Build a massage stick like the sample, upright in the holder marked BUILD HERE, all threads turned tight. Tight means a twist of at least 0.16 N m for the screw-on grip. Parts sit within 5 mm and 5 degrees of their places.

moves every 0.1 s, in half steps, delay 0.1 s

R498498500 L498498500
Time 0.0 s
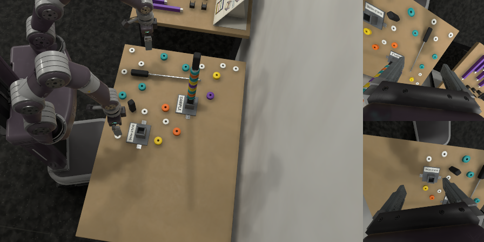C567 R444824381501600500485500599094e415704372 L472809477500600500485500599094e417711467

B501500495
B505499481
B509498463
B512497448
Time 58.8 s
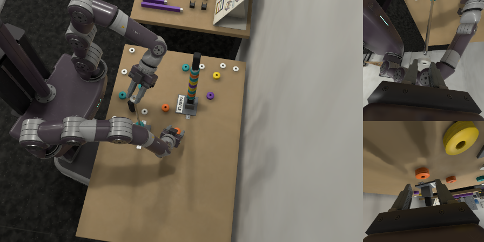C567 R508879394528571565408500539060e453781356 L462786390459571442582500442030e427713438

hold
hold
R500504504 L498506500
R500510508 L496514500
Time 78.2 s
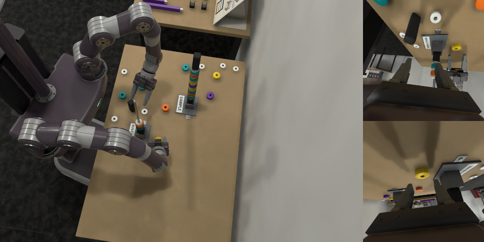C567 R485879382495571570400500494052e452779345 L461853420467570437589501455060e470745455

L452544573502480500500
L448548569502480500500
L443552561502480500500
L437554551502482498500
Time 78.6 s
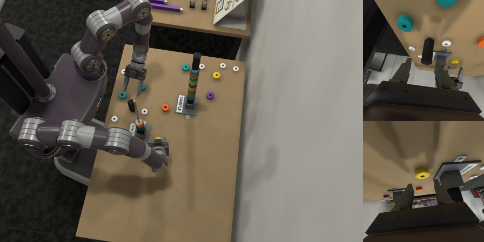C567 R485879382495571570400500494052e452779345 L450865438479571432596501472060e465754477

L440552539502486498500
L444548527500490498500
L461538516502494500500
L480528507502498500500
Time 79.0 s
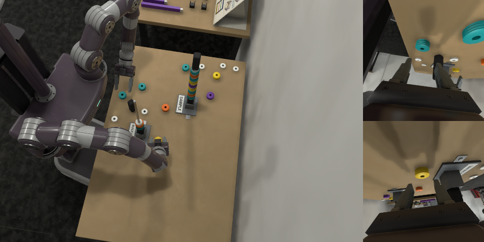C567 R485879382495571570400500494052e452779345 L437876446487570430598499482060e453766496

L492514502502500500500
L496504500
hold
hold
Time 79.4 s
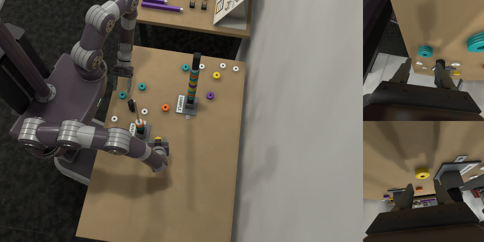C567 R485879382495571570400500494052e452779345 L436879447488571430598500482060e450771499

hold
L498504498
L496512494
L497524488
L497532486
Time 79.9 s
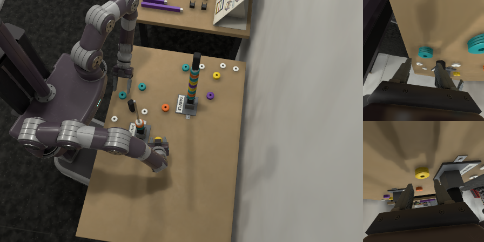C567 R485879382495571570400500494052e452779345 L436880446487571430598500482060e451772499

L497532490
L496526494
L498516496
L498508498
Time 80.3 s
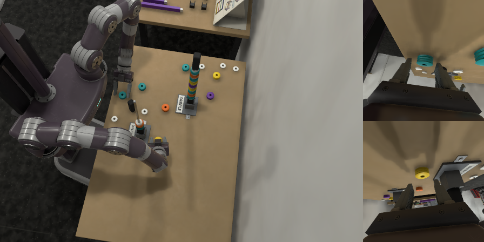C567 R485879382495571570400500494052e452779345 L436887444487570430598500482060e452780499

hold
L498500500
L498500500500500500468
hold
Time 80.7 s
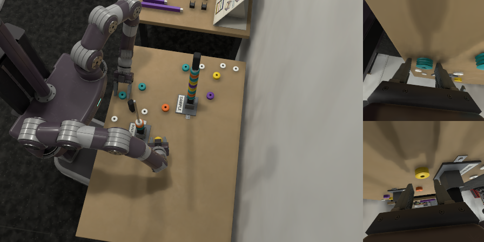C567 R485879382495571570400500494052e452779345 L436888444488571430598500482060e452781498

hold
hold
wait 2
L500482498
L504464498
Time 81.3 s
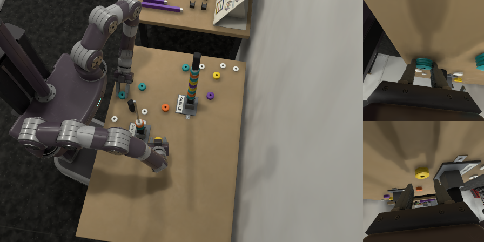C567 R485879382495571570400500494052e452779345 L436889444487571430598500482039e452781499

L512444495502504500500
L522426493502506500500
L535414490502506502500
L543410486502508504500
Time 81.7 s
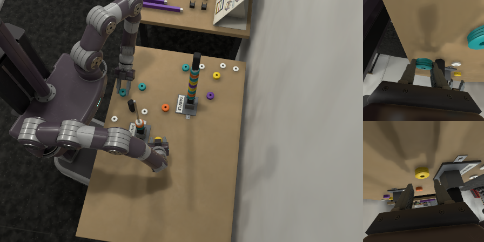C567 R485879382495571570400500494052e452779345 L439877443486572432598500480039e455768493

L549410485502510502500e517402417
L551410483502510502500
L549408479502512502500
L545408476500512500500
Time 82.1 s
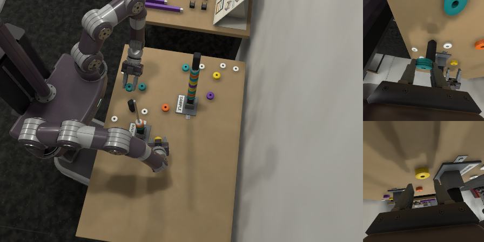C567 R485879382495571570400500494052e452779345 L449858440480574436596503473039e459746476

L538408472498512500500
L532404468498512498500
L524402461496510498500
L518402457492512496500
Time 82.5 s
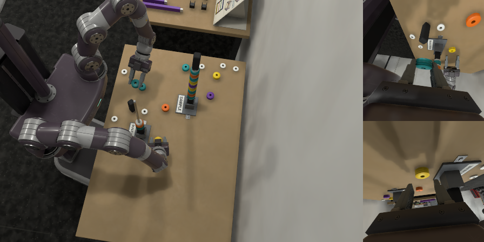C567 R485879382495571570400500494052e452779345 L458838434474575439593503464039e453729461

L513404455490512495500
L507404452490512495500
L505404448490512495500
L507406444492512496500
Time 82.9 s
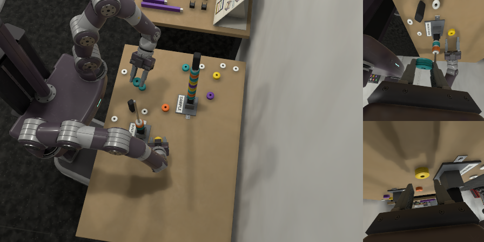C567 R485879382495571570400500494052e452779345 L461820426472574439590499457039e440718450

L509410440494510498500
L512412435496510502500
L514420429498512506500
L514430425500512508500
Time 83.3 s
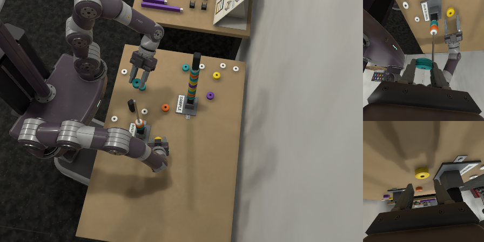C567 R485879382495571570400500494052e452779345 L464798412468572439586495449039e429713443

L502450420500508506500
L488468421500504506500
L479486441
L480496461
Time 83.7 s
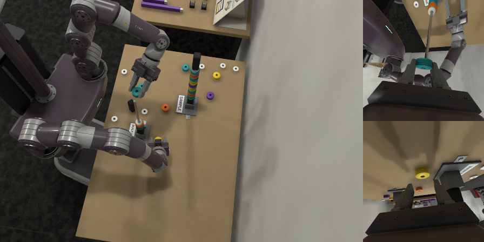C567 R485879382495571570400500494052e452779345 L464787395460571442582500443039e428713439

L489500481498500500500
hold
hold
hold
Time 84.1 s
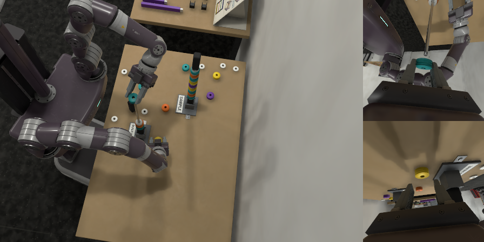C567 R485879382495571570400500494052e452779345 L462787390460571442582500443039e427713438

L496498500
hold
hold
hold
L498506500
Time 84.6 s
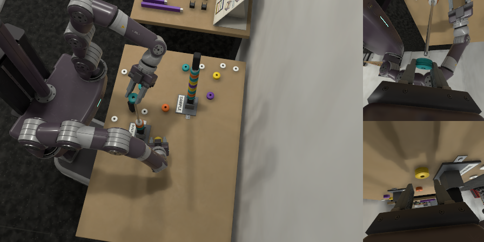C567 R485879382495571570400500494052e452779345 L462787390460571442582500443039e427713438

L498514500
L498514500
L498512500
L496510500
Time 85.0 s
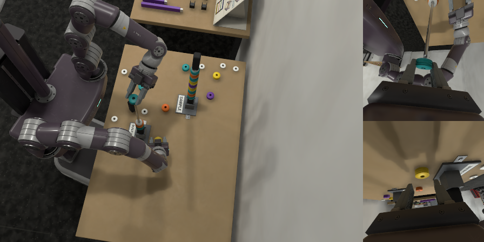C567 R485879382495571570400500494052e452779345 L462789390459570442582500443039e429713437

L496508500
L498504500
hold
hold
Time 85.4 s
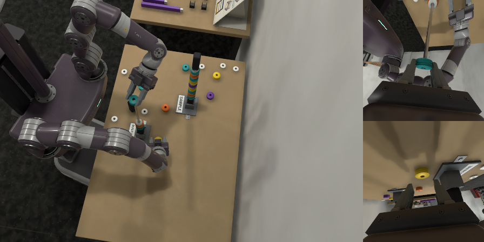C567 R485879382495571570400500494052e452779345 L462791390460570442582500443039e429713437

hold
L496514500
L496532500
L498554500
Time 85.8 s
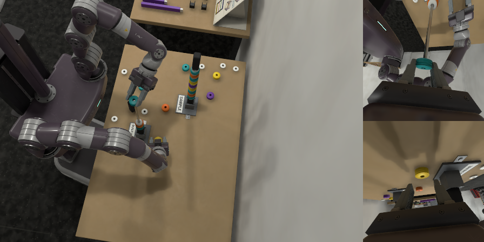C567 R485879382495571570400500494052e452779345 L462794390459570442582500443039e430714437

L498576500
L498592500
L498600500
L496604500
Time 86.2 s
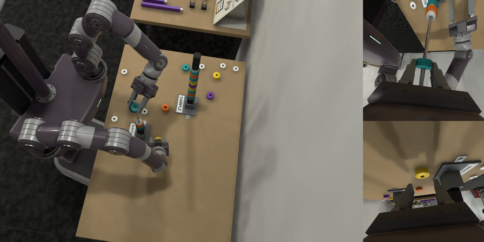C567 R485879382495571570400500494052e452779345 L462811390459570442582500442039e440718435

L496602500
L498600502
L498594502
L498574500
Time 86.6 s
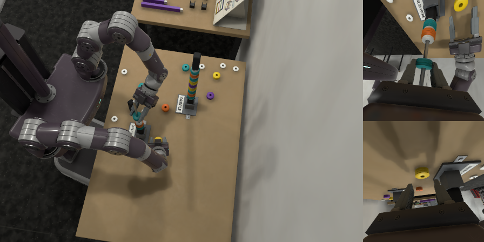C567 R485879382495571570400500494052e452779345 L462834390459570442582500442039e457729431

L498552500
L498530500
L498512500500500498522
hold
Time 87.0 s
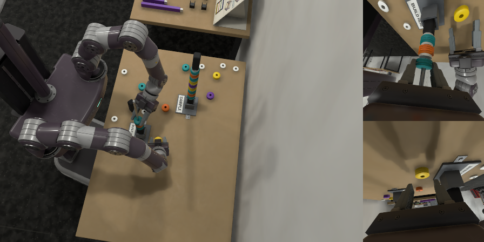C567 R485879382495571570400500494052e452779345 L462845390459570442582500443039e465738429

L498500500
hold
L500498502
L507496512
